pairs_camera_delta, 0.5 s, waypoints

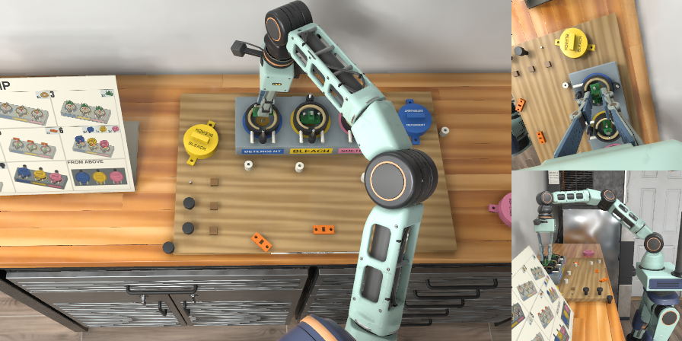R 19 -151 1275, -14 42 90, -1 -91 42, 21. Base. Camera 1239, 1 -42 -91

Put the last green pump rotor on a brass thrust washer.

position x=+1 y=+2 z=+3 rotation rx=+0.8 ry=-0.6 rz=+0.6 grip=-10
